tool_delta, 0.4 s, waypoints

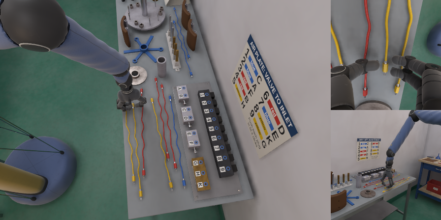R -197 1024 565, 0 100 2, -99 0 -15, 24, tips 0 -25 159, 15 21 160, -15 21 160. Base. Camera 1041, -1 88 47, 100 1 0

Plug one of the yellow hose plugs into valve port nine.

R500500500500500500496t500503500i500500500m500499500 B500500500
